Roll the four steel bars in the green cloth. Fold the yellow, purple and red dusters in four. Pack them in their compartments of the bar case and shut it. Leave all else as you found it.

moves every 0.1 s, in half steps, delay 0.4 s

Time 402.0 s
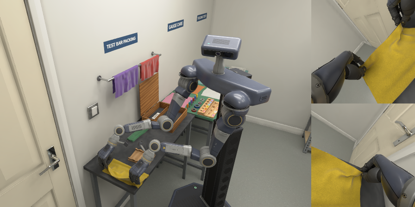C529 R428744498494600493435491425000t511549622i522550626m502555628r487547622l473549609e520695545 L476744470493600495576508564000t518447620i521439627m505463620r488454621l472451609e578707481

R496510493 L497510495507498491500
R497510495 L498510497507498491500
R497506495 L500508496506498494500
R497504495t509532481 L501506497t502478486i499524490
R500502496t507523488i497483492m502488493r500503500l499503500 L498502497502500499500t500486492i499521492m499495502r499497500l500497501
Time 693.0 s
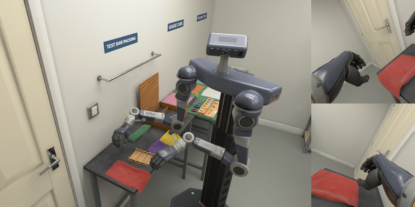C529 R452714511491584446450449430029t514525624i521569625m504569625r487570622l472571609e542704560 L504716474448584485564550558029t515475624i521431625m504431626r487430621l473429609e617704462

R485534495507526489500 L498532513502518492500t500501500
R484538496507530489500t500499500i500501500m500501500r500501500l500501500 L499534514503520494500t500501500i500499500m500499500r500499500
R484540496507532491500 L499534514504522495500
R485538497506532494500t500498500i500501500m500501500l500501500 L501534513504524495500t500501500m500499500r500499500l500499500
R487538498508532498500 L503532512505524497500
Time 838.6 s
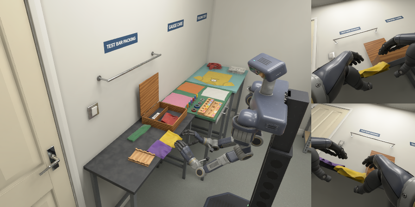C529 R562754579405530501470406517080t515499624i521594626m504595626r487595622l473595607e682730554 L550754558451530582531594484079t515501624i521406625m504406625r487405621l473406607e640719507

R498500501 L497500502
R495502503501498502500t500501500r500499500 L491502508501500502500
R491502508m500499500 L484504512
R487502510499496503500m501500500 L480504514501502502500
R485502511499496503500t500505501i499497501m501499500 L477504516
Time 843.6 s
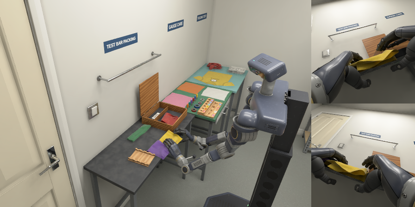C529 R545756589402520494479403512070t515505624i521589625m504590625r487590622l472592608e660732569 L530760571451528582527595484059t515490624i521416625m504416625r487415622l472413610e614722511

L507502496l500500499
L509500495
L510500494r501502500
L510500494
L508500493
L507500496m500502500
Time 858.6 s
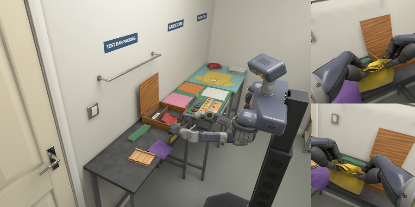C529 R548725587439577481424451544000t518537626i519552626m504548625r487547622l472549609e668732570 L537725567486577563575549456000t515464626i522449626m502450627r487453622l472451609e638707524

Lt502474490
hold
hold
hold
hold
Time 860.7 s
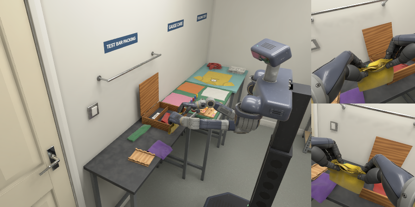C529 R548701587441578480423453544000t518537626i519552626m504548625r487547622l472549609e666709572 L536701567488578561576547456000t515464626i522449626m502450627r487452622l472451609e637683526

R502472499e504462495 L501472497e501464497
Re502478496
hold
R501498497
R501496497
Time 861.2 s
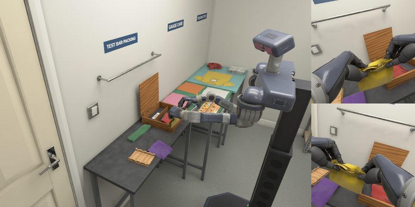C529 R548691587441578480423453544000t518537626i519552626m504548625r487547622l472549609e666700571 L536691567488578561576547456000t515464626i522449626m502450627r487452622l472451609e637673526

hold
hold
hold
hold
hold
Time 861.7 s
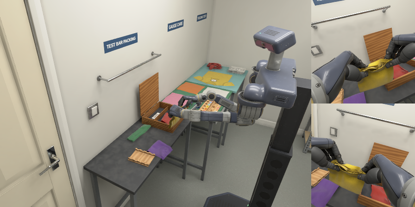C529 R548690587441578480423453544000t518537626i519552626m504548625r487547622l472549609e667698571 L536690567488578561576547456000t515464626i522449626m502450627r487452622l472451609e637671526

hold
hold
hold
hold
hold
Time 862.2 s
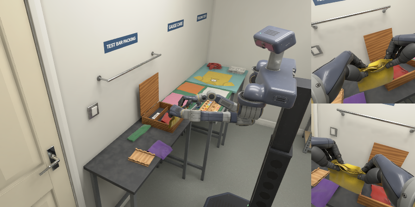C529 R548690587441578480423453544000t518537626i519552626m504548625r487547622l472549609e667697571 L536689567488578561576547456000t515464626i522449626m502450627r487452622l472451609e637671526

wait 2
B501496500
B504486501
B508473502
B512461503
B514451503
B516445503
B517443504
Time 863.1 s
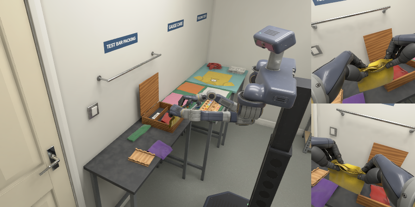C529 R548689589441578480423453544000t518537626i519552626m504548625r487547622l472549609e667697573 L537689569488578562577547456000t515464626i522449626m502450627r487452622l472451609e637671528

B516444504
L500498493 B515448504
B513455503
B510465502
B507476501
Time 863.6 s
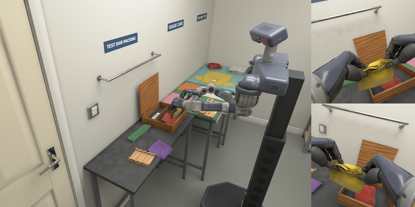C529 R554690619441578479423453543000t518537626i519552626m504548625r487547622l472549609e672697600 L543689599487578561577547457000t515464626i522449626m502450627r487452622l472451609e643671555

B503489501
hold
hold
hold
hold
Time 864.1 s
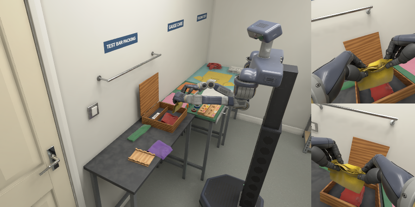C529 R558690638441578478422453542000t518537626i519552626m504548625r487547622l472549609e677697623 L547689618486578561577547457000t515464626i522449626m502450627r487452622l472451609e648671577

hold
hold
hold
hold
hold
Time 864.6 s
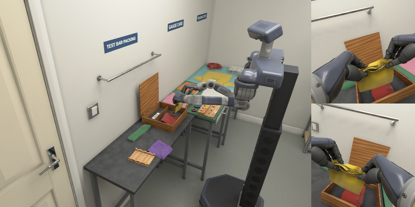C529 R558689636442578479422453542000t518537626i519552626m504548625r487547622l472549609e677697623 L546689616486578561578547458000t515464626i522449626m502450627r487452622l472451609e648671577

hold
hold
hold
hold
hold
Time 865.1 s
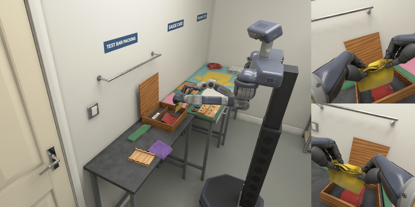C529 R558689637441578479422453542000t518537626i519552626m504548625r487547622l472549609e677697623 L547689617486578561578547458000t515464626i522449626m502450627r487452622l472451609e648671577

hold
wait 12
R494502506 L494502506
R488506514 L487506513
R478510522 L479510519
R473514525 L473514525
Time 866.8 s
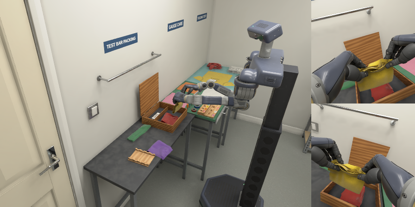C529 R558689637442578479422453542000t518537626i519552626m504548625r487547622l472549609e677697623 L547689617486578561578547458000t515464626i522449626m502450627r487452622l472451609e648671577

R468516528 L471518529500498500500
R466518529 L468520528
R466520529501498502500 L465522527e466494513
R465522527 L464524526e463494512
R464524526 L465524523e463498508
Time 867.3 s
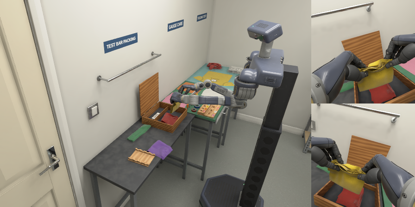C529 R552693642442578478422454542000t518537626i519552626m504548625r487547622l472549609e673697628 L541692622486578561578547458000t515464626i522449626m502450627r487452622l472451609e644671579

R464524521 L463524520e461500504
R461526521 L460526519e457500502
R460528519 L460528519e454498501
R462530518 L463530517e456498500
R465532516 L466532518
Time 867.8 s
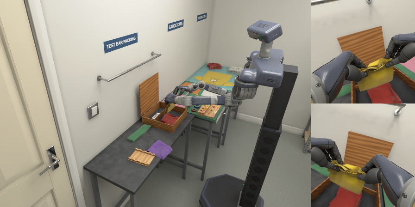C529 R541700651441578478422453541000t518537626i519552626m504548625r487547622l472549609e665694638 L530700630486578561578547458000t515464626i522449626m502450627r487452622l472451609e632670582

R470536513 L471536514
R477538511 L476538510
R482542508 L482542508
R485548506 L487548505
R498548501 L499548498
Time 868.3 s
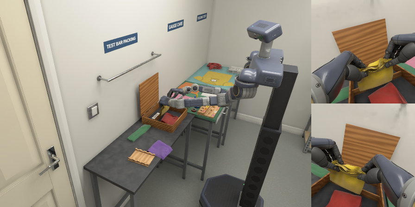C529 R531708655441578478422453541000t518537626i519552626m504548625r487547622l472549609e659690643 L520708635486578561578547458000t515464626i522449626m502450627r487452622l472451609e623670582

R513544495 L511544491
R525540488 L524540486e512514488
R531540482499500498500 L534538482499498498500
R534538480498500497500 L534538480498498497500
R533538481497500495500 L533538481498500497500
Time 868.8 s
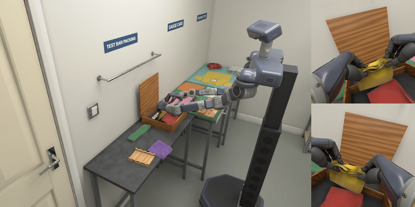C529 R528721657441578478422453541000t518537626i519552626m504548625r487547622l472549609e655687648 L517721637486578561578547458000t515464626i522449626m502450627r487452622l472451609e615673578

R530540480496500493500 L529540483497502495500
R529538483496500493500 L529540483496500493500
R528536484497500495500 L528536484497500495500
R526530485498500497500 L526530485498500497500
R522524487500500496500 L522522487498500497500
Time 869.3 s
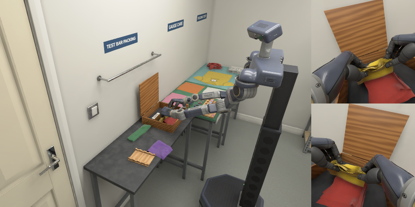C529 R536732653443579477421456542000t518537626i519552626m504548625r487547622l472549609e661690647 L525732633487579560579544458000t515464626i522449626m502450627r487452622l472451609e621678574

R517514490 L518514487498500497500e506502499
R511506491499500498500 L510506494
L503502498
hold
R500498500
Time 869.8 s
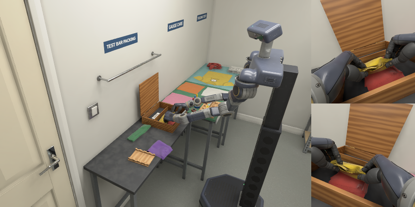C529 R542741650447581475419460543000t518537626i519552626m504548625r487547622l472549609e666692644 L532741629491581558581540457000t515464626i522449626m502450627r487452622l472451609e625681570

hold
hold
hold
hold
R501496497503498505500 L502498496502500503500
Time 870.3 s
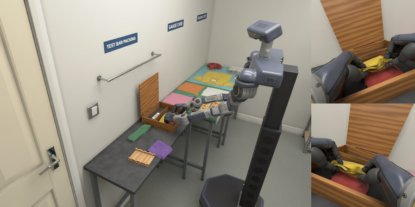C529 R543741649447581475419461543000t518537626i519552626m504548625r487547622l472549609e667692643 L532741629492581557581539457000t515464626i522449626m502450627r487452622l472451609e626681570

R503496498505500509500 L504498495505500509500
R510500501507502512500e502472559 L507498496508500514500
R511498496506500515500e497468562 L509496495509500516500
R512498500509500516500e495474542 L508496493509500516500
R510496497509498516500e494484522 L507496491509500516500
R508496498508498514500e495490512 L505498492508500514500
R507498496506500510500e495494508 L503498494506500510500
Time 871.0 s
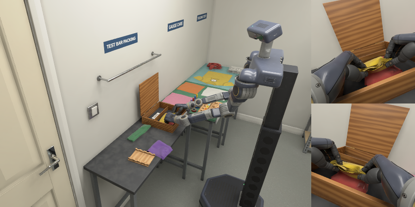C529 R543741649443579478421455542000t518537626i519552626m504548625r487547622l472549609e667688651 L533741628487579560579545458000t515464626i522449626m502450627r487452622l472451609e627683568

R505498497503500505500e495498503
R502498499e497500502 L502498496501500502500
hold
hold
hold
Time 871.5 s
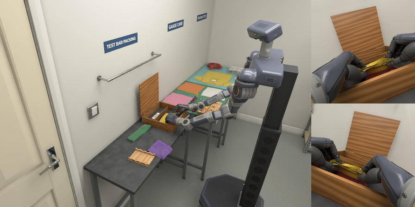C529 R545740649433572483428442538000t518537626i519552626m504548625r487547622l472549609e667685658 L534740628477572566572558462000t515464626i522449626m502450627r487453622l472451609e628684566

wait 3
Rt499525490i501486494m501496497r500501500l500501500 Lt502475491i498513495m502508495
Rt498517494i501492497m500499499r500503500l500503500 Lt501483494i498507497m502504496r500497500l500497500
R499496498t497502497i501506500m500509499r500508500l499509500 L499496498t500497498i499495499m501492499r500490500l499491500
R497494499t496502499i498502499m500505500l500506500 L497496499t500495499i499497500m501497499r500494500l499494500
R497494502498502497500t496492499i499510499m500513500r501509499l500512500 L496494500499500498500t500505499i499491498m501490499r500488500l500488500
R497496502496502493500t497495500i499505499m500505501r500506500l500505500 L497494502496500493500t499503499i500493499m501496499r500496500l500495500
